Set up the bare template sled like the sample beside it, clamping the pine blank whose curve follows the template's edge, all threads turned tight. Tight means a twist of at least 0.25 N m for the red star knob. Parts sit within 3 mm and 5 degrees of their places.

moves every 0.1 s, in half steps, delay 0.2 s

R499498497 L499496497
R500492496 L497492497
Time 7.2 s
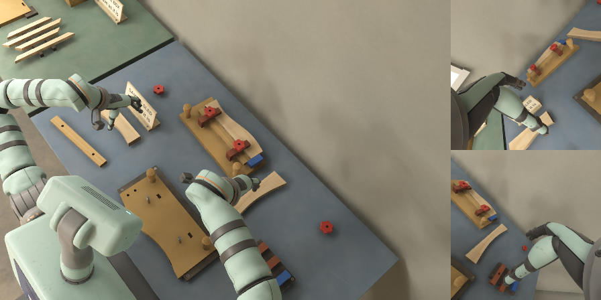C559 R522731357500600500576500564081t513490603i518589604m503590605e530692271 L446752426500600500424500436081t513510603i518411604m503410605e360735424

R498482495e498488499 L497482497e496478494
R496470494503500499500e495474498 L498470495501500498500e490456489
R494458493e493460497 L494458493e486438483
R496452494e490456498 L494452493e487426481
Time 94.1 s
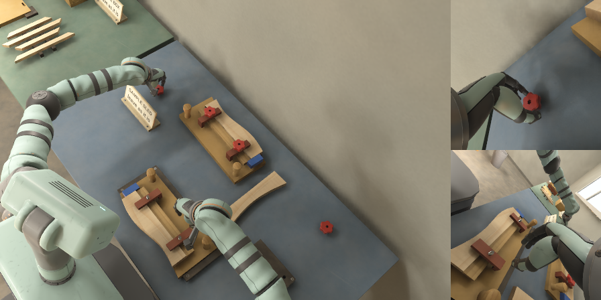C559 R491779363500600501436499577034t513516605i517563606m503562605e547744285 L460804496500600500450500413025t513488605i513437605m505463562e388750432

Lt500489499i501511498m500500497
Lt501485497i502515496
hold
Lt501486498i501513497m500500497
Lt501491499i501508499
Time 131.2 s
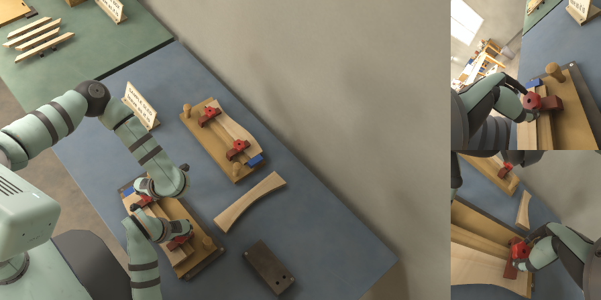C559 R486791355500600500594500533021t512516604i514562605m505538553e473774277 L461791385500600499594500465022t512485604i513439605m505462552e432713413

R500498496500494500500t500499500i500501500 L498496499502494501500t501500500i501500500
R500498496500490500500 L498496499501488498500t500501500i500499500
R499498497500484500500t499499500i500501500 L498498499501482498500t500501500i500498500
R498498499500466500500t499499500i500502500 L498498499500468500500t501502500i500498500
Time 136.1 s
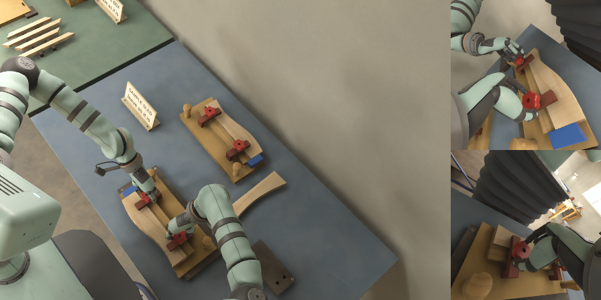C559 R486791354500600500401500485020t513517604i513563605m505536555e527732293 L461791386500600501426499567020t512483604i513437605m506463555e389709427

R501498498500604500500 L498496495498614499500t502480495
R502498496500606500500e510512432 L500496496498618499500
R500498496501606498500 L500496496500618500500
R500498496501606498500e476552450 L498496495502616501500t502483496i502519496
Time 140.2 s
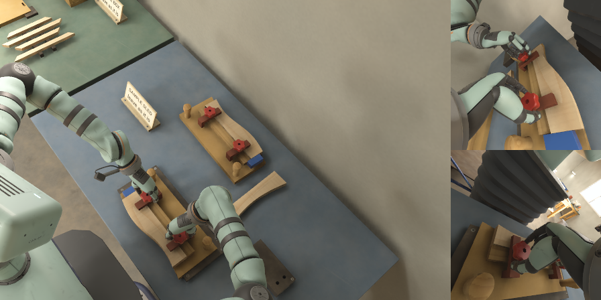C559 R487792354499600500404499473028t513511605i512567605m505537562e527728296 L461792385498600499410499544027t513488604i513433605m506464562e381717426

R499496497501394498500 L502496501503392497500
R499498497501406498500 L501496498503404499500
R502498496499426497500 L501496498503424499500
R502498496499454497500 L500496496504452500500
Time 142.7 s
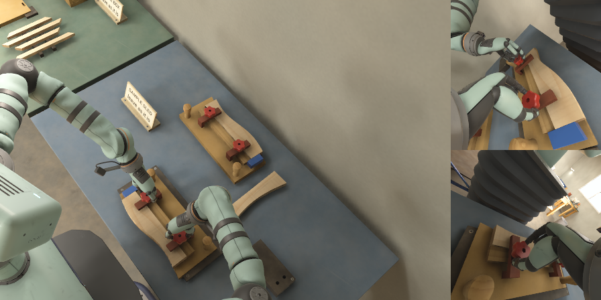C559 R486792354500600500400500491020t513517605i512563605m505537555e528729292 L461792386499600501427499568020t513483604i512437605m506464555e387711427

R501498498501604498500 L500498496497616501500
R502498496501604498500 L500496496499618502500
R500500496500604500500 L500496496500618500500
R499498497500604500500e474566454 L497496497500616500500
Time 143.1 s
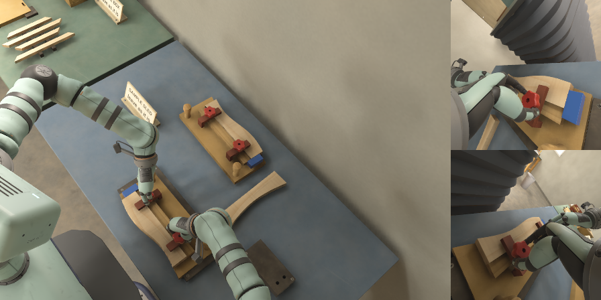C559 R486792354501600499419501558021t514517605i512563605m505537553e533729278 L461792386500600500496500600020t513483604i512437605m506463553e400716425

R499498497503606499500 L497498497503616499500
R501498498503606497500 L499498497503616499500e578492467
R500498500502608496500 L496496498502616501500
R500498500499608497500 L498496499502616501500
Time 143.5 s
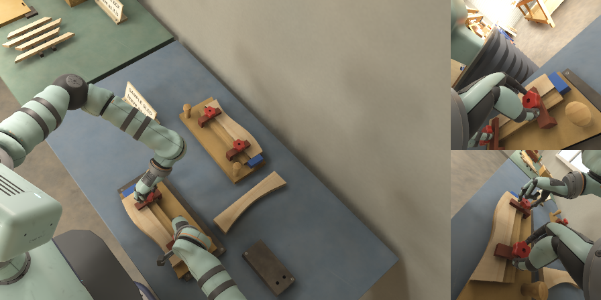C559 R486792354499600499485501599021t513517605i512563605m505538553e529741269 L461792385500600499575500566021t514484604i512437605m506462553e419717420

R500498500499606497500 L498498499503600499500
R500498500500606496500t499520495i503478495 L498498499503578499500
R501496498500592496500 L498496499502548501500
R499496497497572497500 L498496499500518500500t500479495
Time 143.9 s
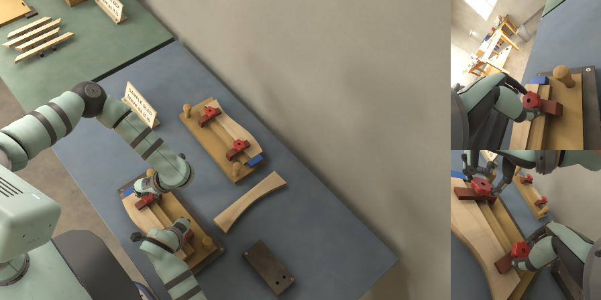C559 R486792354498600500561501579021t514517605i512562605m505538553e508762271 L461792385500600499599500487021t514484604i512438605m506462553e430716414

R499498497497544497500e425520526
R499498497499518497500
hold
hold
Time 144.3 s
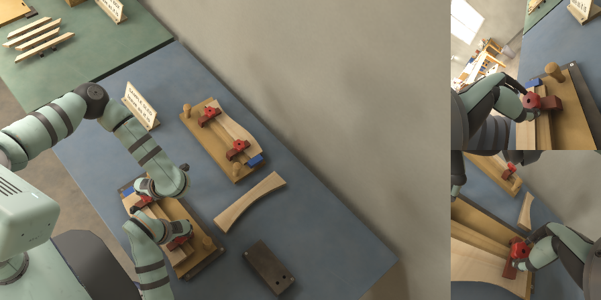C559 R486792355499600500593501536021t513516605i512561605m505538553e483772277 L461792385500600499594500466021t514484604i512438605m506462553e431716413

R500498496500496500500t500514497i502487497 Lt500486497i502513497
R499498497500494500500t500503500i500497500 L499496497500496500500t500497500i500503500
R499498497500488500500t500499500i500501500 L499496497500490500500t500501500i500499500
R499498497500480500500t500499500i500502500 L499498497500482500500t500501500i500499500
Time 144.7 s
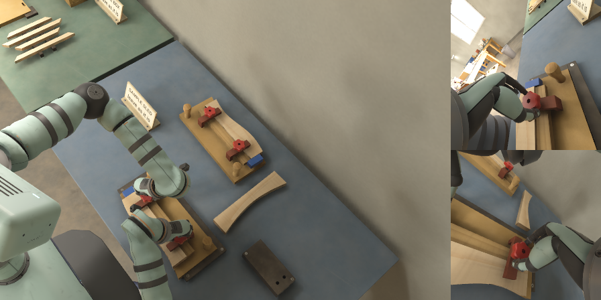C559 R486792354500600500594500534022t513515605i512562605m505538553e482772278 L461792385500600500594500467021t513485604i513438605m506462553e431716413

R499498497500460500500t499498500i500502500 L499498497500464500500t501501500i500498500
R501498498500436500500t499498500i500502500e614456478 L499496497500442500500t501502500i500498500
R500496500500412500500t499496500i500504500m500499502 L501496498502420501500t501504500i500496500
R501496498499392502500t500498500i500503500m500500505 L500498500500402500500
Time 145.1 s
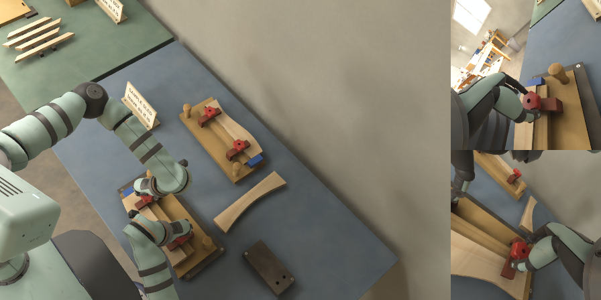C559 R486792354500600500587500550025t513514605i512564606m505538553e491770275 L460792385500600499598500482025t513487605i513436605m506462553e430716414

R499496497499384502500m500500505 L498498499500396500500t500501500m500501504
R497496497499382502500m500500505 L498498499500394500500m500500505
R497496497499380502500m500500504 L496498498500394500500t499499500m500500505
R498496499500382504500m500499504 L496498500501396498500m500500505
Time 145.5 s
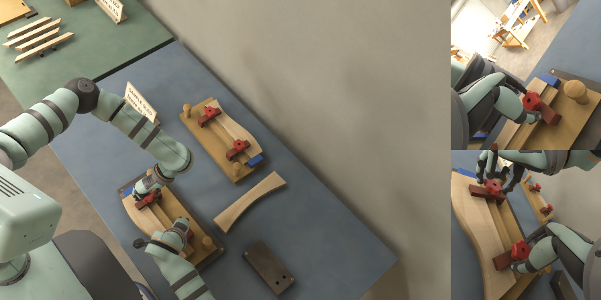C559 R486792354501600499528500596029t512511605i512567606m505537557e520752270 L461792385500600500587500550029t514490605i513433605m506463553e423716418

R500494500500388504500t500501500 L497498501499400497500m500500505
R504494502501394503500 L497498501498402499500e421494520
R503494503501392503500 L496498498500400500500
R499494502501386503500i501499500 L497496497501398498500
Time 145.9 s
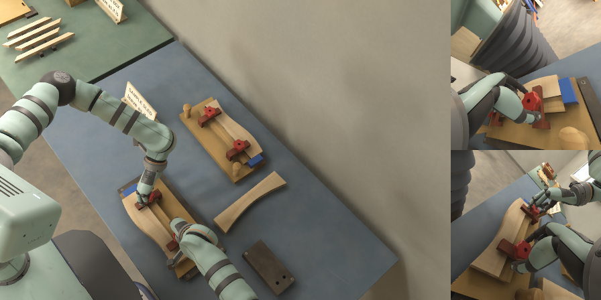C559 R486792354501600499443501582029t512511605i512568606m505536562e534729275 L461792385500600500525500597028t513489605i513433605m506463560e407717424

R496492498501388503500 L499496497501400498500
R496494498499392502500 L498498499501404498500
R498496499499400502500 L497498497501410498500
R498496499500408500500 L498496490499418497500e449530493
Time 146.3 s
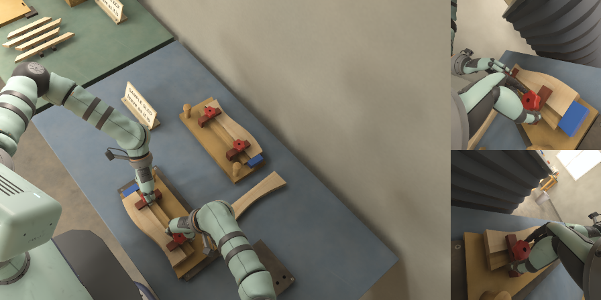C559 R487792354500600500401500514028t512511605i513567606m505536562e532725288 L461792386499600501450499587029t513489605i513433605m506463562e391713427

R498496499501412498500 L498496490498422499500e431578478
R499496497501402498500 L499498497500412500500e436594467
R499496497499392497500 L500498500503400499500
R499498497499402497500 L500496500503392499500
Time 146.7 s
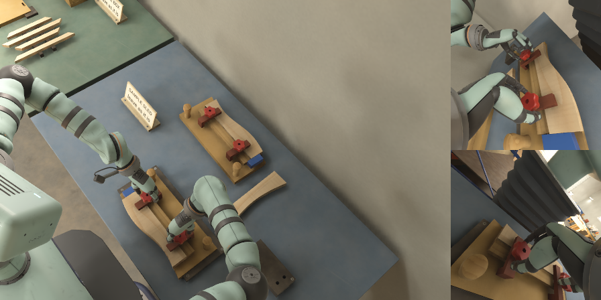C559 R486792354499600500416499445028t512511605i513567606m505536562e524725304 L460792385499600499408499539029t513489605i513433605m506463562e380719425

R501498498501422498500 L501496498503392499500
R503498499501454498500 L503496497503408499500
R502498496 L502496496504430500500
L499498497504458502500
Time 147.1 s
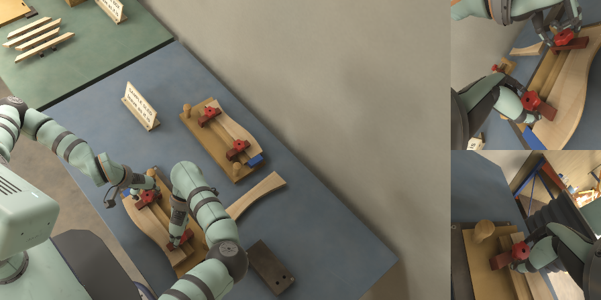C559 R486792355499600500473500404028t512511605i513567606m505536562e515723315 L460792385499600498407499463029t513489605i513432605m506463562e375740415

R499498497500500500500
hold
hold
R499496497500502500500t500502500i500498500 L499496497t500498500i500502500
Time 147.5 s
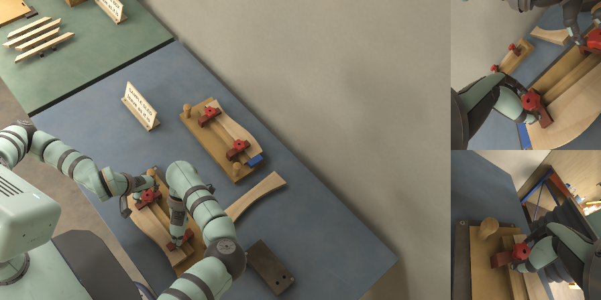C559 R487792354499600500480500402028t512511605i513567606m505536562e514722316 L461792385500600499425499434029t513489605i513432605m506463562e378751408

R499496497500504500500t500505500i500495500 L499496497500504500500t500495500i500505500
R501498498500504500500i500495500 L499496497500506500500t500495500i500505500
R501498498500506500500t500505500i500494500 L499498497502506501500t500495500i500506500
R499496497501512498500t500501499i500498499 L499498497500512500500t500496500i500501500
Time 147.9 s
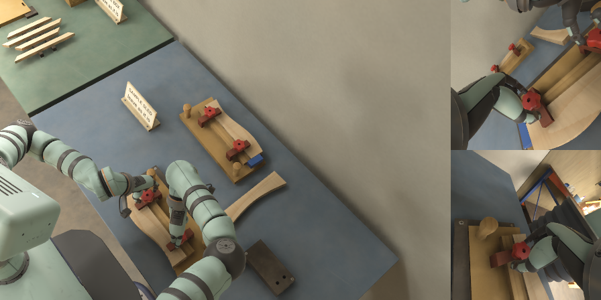C559 R486792355499600500478500402025t513513605i513565606m505536562e514722316 L460792386500600499424499435026t513488605i513434606m506463562e378751408

R499498497501522498500t501508498i501491498m500500499 L499496497500522500500i501504499
R499498497500542500500t502516496i502484496m500500497 L500498496500542500500t501490498i502512498m500501499e489452535
R499496497500562500500t502521495i502479495 L500498496500564500500t501483496i503520495m500500497
R499496497502586501500m500500497 L500498496500588500500t501481495i503522495
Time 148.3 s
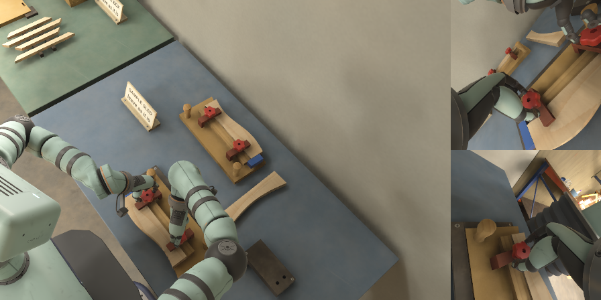C559 R486792355500600500469500405022t512515604i513564605m505536562e514723315 L460792386500600500418500443023t513484605i512435606m506463562e377747410

R502496496502606501500m500500497 L498498495497606501500t501484496i502520495m500500497
R502496496500606500500i502479495 L499498493497608501500t502483496i503521495m500500497
R501498498500600500500m500500497e544506430 L499496493498602499500t503481495i503523494e555396539
R501498498502592501500 L499496497498594499500m500500497
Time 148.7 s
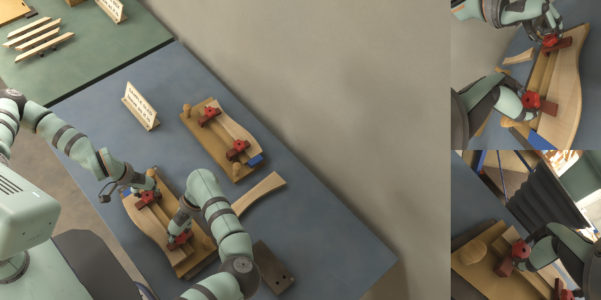C559 R486792355500600500419500442020t513517604i513563605m505536558e523725305 L460792386499600500400499503020t512482604i512436605m506463559e375729421

R502496496502584501500 L502496501498584499500i503522495
R501496498502580501500m500500498 L502496501500580500500m500500498
R501498498500588500500 L499496497500590500500m500500498
R503500499499602497500 L498496495498606499500
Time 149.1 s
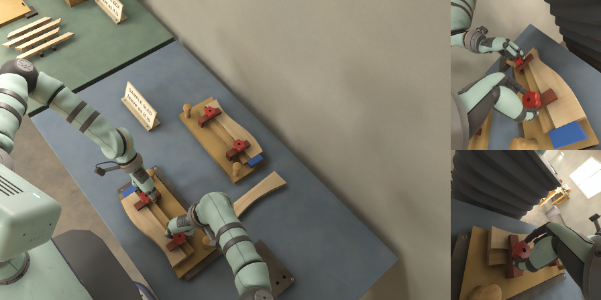C559 R486792354500600500401500517020t512518604i515564605m505536556e532726287 L460792386500600501431499573020t514482604i511437605m506463555e389711427

R501500498501604498500t503518495m500501499e513502447 L498496495497610501500
R499498497502602501500e493550440 L500496496499606502500t500481495i504523494m500499499
R499498497500602500500 L500496496500604500500
R499498497501608498500 L497496497502610501500
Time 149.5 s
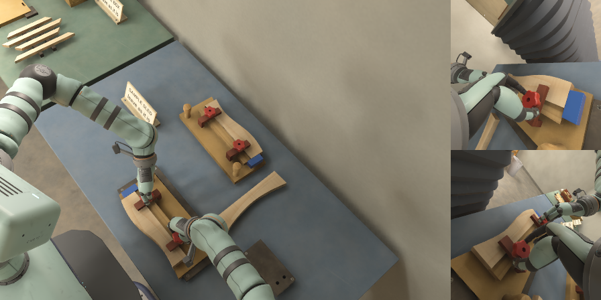C559 R486792354500600499432501573020t513517604i515564605m505537554e535725278 L460792386500600500493500600020t513482604i511436605m506463554e399715426

R501498498502616496500 L496496498502616501500
R500498500501618498500 L498496499502616501500
R500498500501616498500 L498498499503616499500
R500498500499616497500e364610530 L497498501501616498500
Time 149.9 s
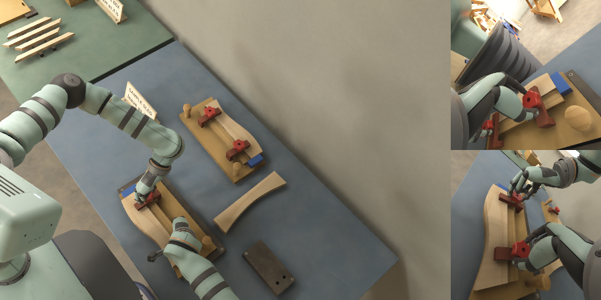C559 R486792354499600499507501600021t514517604i515563605m505537553e527744270 L461792385500600499569501572020t512483604i512437605m506462553e417717420

R500498500499608497500e349596534 L497496501500608500500
R498498499499588497500t500522495i500482495m500501499e367562535 L498496499502588501500
R499498497497562497500t500517497i500487497 L500496500503560499500
R499498497499530497500t499511498i499493498 L500496500502528501500
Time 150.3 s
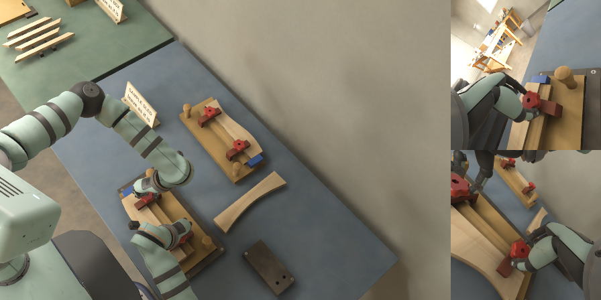C559 R486792354498600500581501559022t515515604i515561605m505537553e500766275 L460792385500600499600500493021t512483604i512438605m506462553e429716415

Rt499513498i500491498
Rt500515497i501488497 L499496497t503479495i503520495
Rt500517497i501486497
R499498497500500500500t500518496i502485497
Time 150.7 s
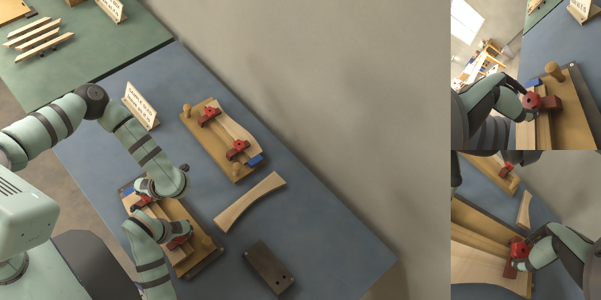C559 R486792355499600500594501534023t514515604i513562605m505538553e486771278 L461792385499600500594501466021t512484604i512438605m506462553e431716413

hold
hold
hold
R499496497500496500500t499512498i500489498 L498496499501498498500t501485497i501514497
R501496498500492500500t500504500i500497500 L498496499501496498500t500496499i500504499
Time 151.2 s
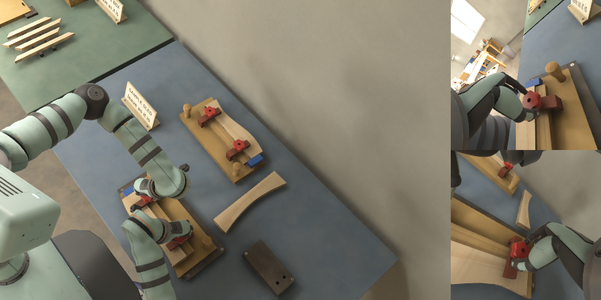C559 R486792354499600500594500533022t514515604i514562605m505538553e485771278 L461792385499600500594501466021t512484604i513438606m506462553e431716413

R501498498498488499500t500499500i500501500 L498496499500490500500t500501500i500499500
R499498497498480499500t500499500 L499496497500482500500i501498500
R499498497500458500500t499499500i500502500 L499496497500464500500t501501500i500498500
R498498499502436501500t499498500i500503500e618448480 L501498498500442500500t501501500i500497500
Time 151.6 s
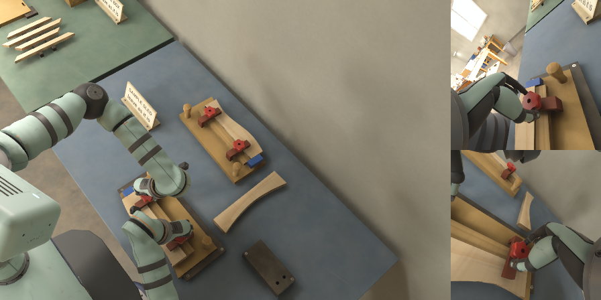C559 R486792354500600499591500541025t515513605i513563605m505538553e489770277 L460792385500600500597500474024t511487604i513437605m506462553e430716414

R498496499502410501500 L501498498500420500500t501503500i500496500m500501502
R499498497499390502500 L498498499500402500500t501502500i500497500m500501505
R499498497499382502500t499499500m500499504 L498498499500394500500
R497496497498382504500m500500505 L498496499498394499500m500500505
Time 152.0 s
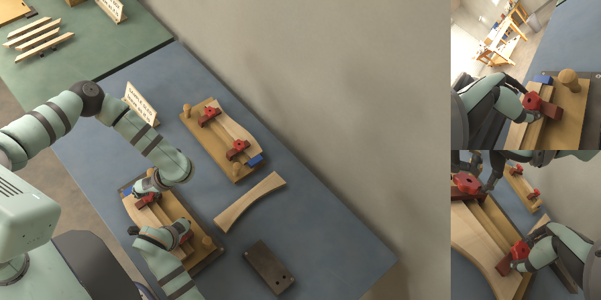C559 R487792355501600500548500588028t514512605i513566605m505538553e517754272 L461792385500600500595500532028t512489604i513433605m506463555e426716417

R497494497498380504500m500500505 L498496499498394499500m500500505
R496494498499382502500i499501500m500500505 L496498500500396500500
R498494499501394503500m500499504e543376561 L496498500500404500500
R502494501501406503500 L497498501501412498500
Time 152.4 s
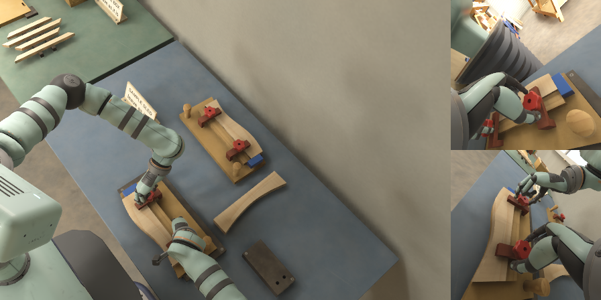C559 R486793354501600499462502592029t514511605i513567605m505538558e534731274 L461792385499600500542500591028t513489604i513433605m506463561e411717423

R507494503499406502500t499500500m500499502e498468549 L498498499501412498500
R504494502499394502500 L497498497499404497500e427486512
R496494498500388504500 L497496497499402497500
R495494498500394504500 L499496497501404498500
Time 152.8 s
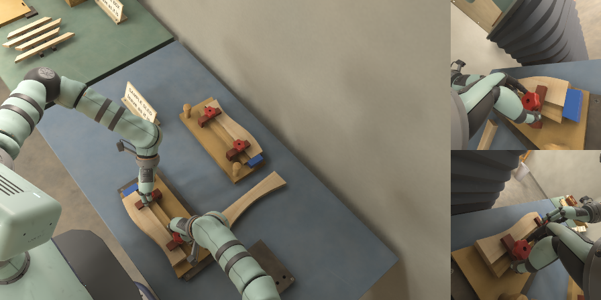C559 R487793355502600499414502551029t513511605i512568605m505537561e536719283 L461792386499600500483499599028t513489604i513433605m506463562e399717425

R497496497501402503500 L497498497500410500500
R499496497500406500500 L497496492498416499500e456512496
R501496498501408498500 L500496491498420499500e436566481
R499498497501404498500m500500501 L500498496501414498500e433594468
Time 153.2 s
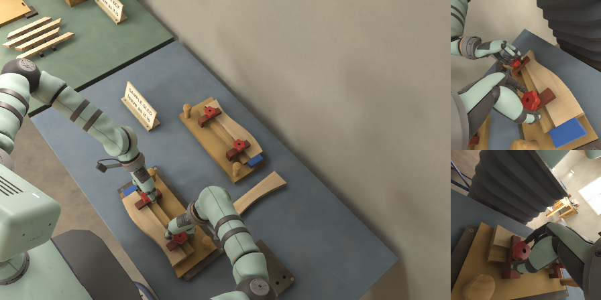C559 R486792354499600500403499474028t513511605i512568605m505536562e529723296 L460792386499600500423499563028t513489604i513433605m506463562e387711427

R499498497499394497500 L498498499503402499500
R501496498500396496500 L500496500503392499500
R501496498502414496500 L503496499503390499500
R502498496501442498500 L501496498503400499500
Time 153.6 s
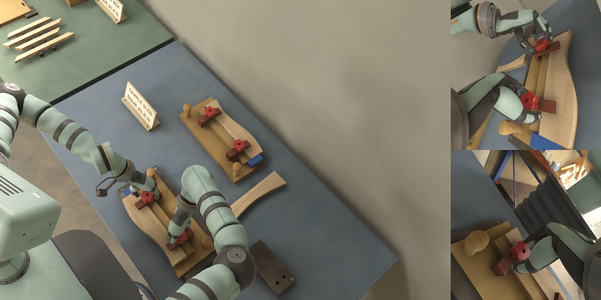C559 R486792355499600500448499415028t513511605i512568605m505536562e519722311 L460792385499600499400499499028t513489604i513433605m506463562e375728421

R502498496501474498500 L501496498504420500500
R502498496 L502496496504446502500
L500498496502474501500
hold
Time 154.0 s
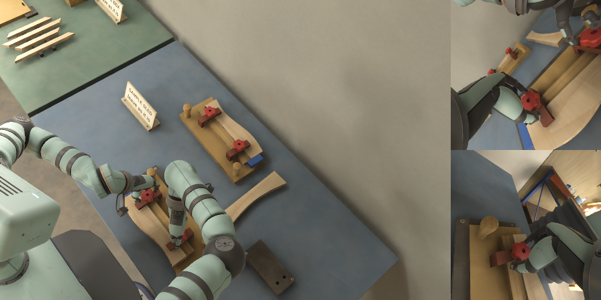C559 R486792355499600500481500402028t513511605i512568605m505536563e514721317 L461792386500600499423500437028t513489604i513433605m506463562e376749409

R498498499500500500500
hold
L499496497
Rt500505500i500495500 Lt500495500i500505500
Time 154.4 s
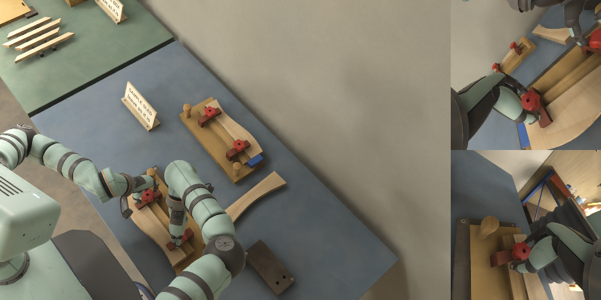C559 R486792355500600500481500402028t513511605i512568605m505536563e513721317 L460792386500600499427500432028t513489604i513433605m506463562e378753406

R501496498500502500500 L499496497502502501500
R499496497500504500500t500505500i500495500 L499498497502504501500t500495500i500505500
R499498497500506500500t500505500i500499500 L499498497500506500500t500496500i500499500
R499498497500510500500t500503499i501496499 L499498497500508500500t500501500i500501500
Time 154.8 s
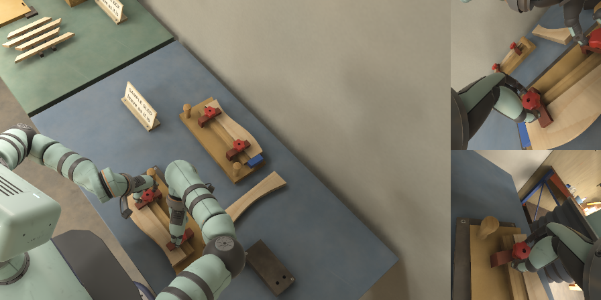C559 R486792355499600500480500402024t513514605i512565606m505536563e513721317 L460792386500600500426500432024t513485605i513435606m506463562e378753406

R499498497500514500500t501510498i502488498m500500498 L499496497500514500500t500494499i501509499
R499498497500528500500t502518496i502481496m500500497 L499496497500526500500t501486497i502517497m500500497
R499496497500550500500t502521495i502479495e518498484 L499498497500546500500t502479495i503522495
R501496498500574500500m500500497 L500498496500568500500t501481495
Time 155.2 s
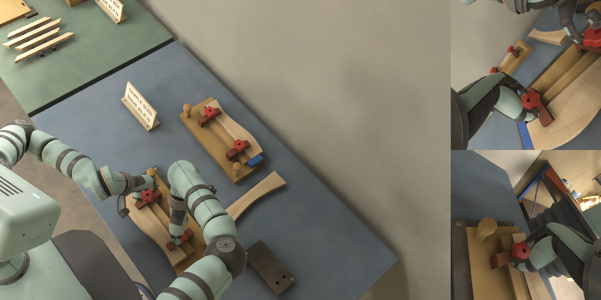C559 R486792355500600500471500404022t512516604i513563605m505536562e514721316 L460792386500600500420500440022t513484604i512435606m506463562e377751408

R501498498500596500500i502479495m500500497 L500498496497588501500t501480495i503522494m500500497
R499498497500610500500 L498498495497602501500t500486497i501517496
R501496498500614500500t502520495m500500497e554506421 L498498495497606501500t502485497i502519496m500500497e528394550
R501496498502612501500 L498498495498602499500t502483496i502521495m500500497
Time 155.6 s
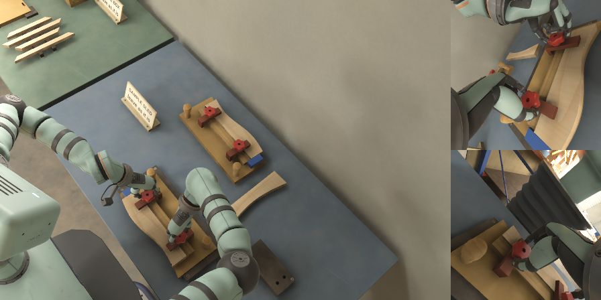C559 R486792355500600499420500439020t513517604i514563605m505537558e521722309 L460792386499600500400499492020t512482604i513436605m506463558e374736417

R501498498502602501500 L499496497498592499500t503481495i503522494e571408531
R501498498500594500500m500500498 L500496500500586500500t503486497i503517496m500500498
R501498498501594498500 L500498500500584500500t502492499i502511499m500500498
R501498498501596498500 L499496497498588499500t500490498i502513498m500499498
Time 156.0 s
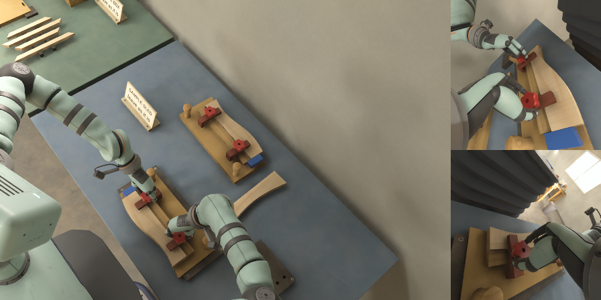C559 R486792355500600499401500517020t513517604i514563605m505537555e531723292 L460792386499600500421499561020t513482604i511436605m506463555e383714426

R499498497500594500500m500501498e518480464 L498496495498590499500t499488498i502515497
R497498497502588501500e500546445 L498498495498586499500t500486497i503518496
R497498497502588501500e479596434 L500496496499584502500i503516497
R499498497501600498500 L500496496502590501500t500491498i502510498
